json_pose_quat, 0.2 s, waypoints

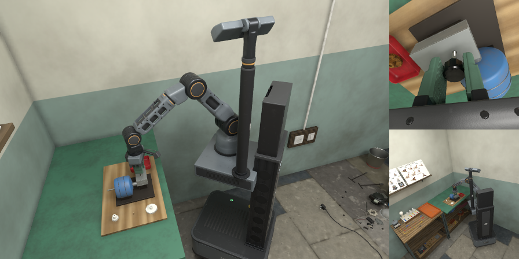R 368 384 138, 0 0 -100, -42 91 0, 25. Base. Camera -269 1034 931, 38 -74 -56, -91 -42 -6
{"arm": {"position": [0.368, 0.384, 0.138], "rotation": [0.001, -0.217, 0.976, 0.001], "gripper": 0.025}, "base": [0.000, 0.000, 0.000]}

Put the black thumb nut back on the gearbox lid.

{"arm": {"position": [0.370, 0.384, 0.131], "rotation": [0.003, -0.216, 0.976, 0.002], "gripper": 0.001}, "base": [0.000, 0.000, 0.001]}
